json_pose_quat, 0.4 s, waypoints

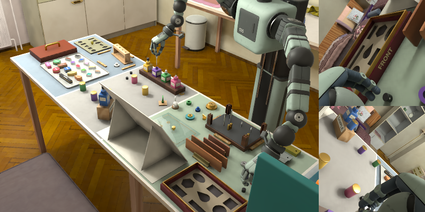R 473 -284 158, 11 -1 -99, 99 -8 11, 3, tips 13 30 105, 20 43 106, 5 48 105, -8 35 50. L 512 597 49, 0 0 -100, -100 -2 0, 26, tips 13 -20 105, 20 -58 105, 5 -59 105, -8 -34 55. Base. Camera 1170 1243 942, -35 -75 -56, -91 42 0
{"right": {"position": [0.473, -0.284, 0.158], "rotation": [0.042, 0.734, 0.677, 0.035], "gripper": 0.003, "thumb": [0.013, 0.030, 0.105], "index": [0.020, 0.043, 0.106], "middle": [0.005, 0.048, 0.105], "ring": [-0.008, 0.035, 0.050]}, "left": {"position": [0.512, 0.597, 0.049], "rotation": [0.001, -0.714, 0.700, 0.000], "gripper": 0.026, "thumb": [0.013, -0.020, 0.105], "index": [0.020, -0.058, 0.105], "middle": [0.005, -0.059, 0.105], "ring": [-0.008, -0.034, 0.055]}, "base": [0.000, 0.000, 0.000]}

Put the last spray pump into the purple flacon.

{"right": {"position": [0.473, -0.284, 0.155], "rotation": [0.044, 0.734, 0.677, 0.031], "gripper": 0.000, "thumb": [0.013, 0.036, 0.103], "index": [0.019, 0.041, 0.105], "middle": [0.005, 0.044, 0.104]}, "left": {"position": [0.511, 0.598, 0.048]}}
